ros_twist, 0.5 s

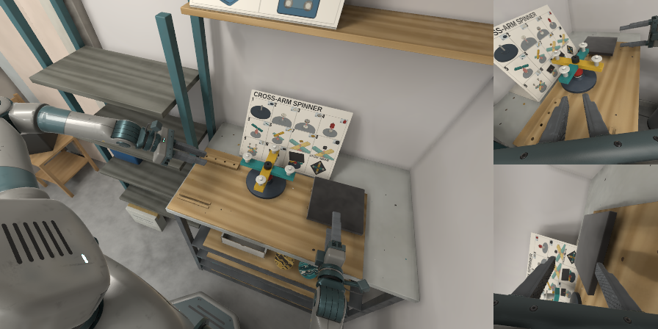R 579 -328 101, 97 18 -19, -17 -9 -98, 80. L 550 172 190, 49 -67 -56, -81 -59 0, 28. Camera 119 -234 851, 56 29 -77, 48 -88 2

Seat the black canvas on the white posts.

right_twist: {linear: {x: -0.004, y: -0.012, z: -0.005}, angular: {x: 0.03, y: 0.00, z: -0.04}}
right_gripper: {position: 0.080}
left_twist: {linear: {x: 0.000, y: 0.000, z: 0.000}, angular: {x: 0.00, y: 0.00, z: 0.00}}
left_gripper: {position: 0.028}
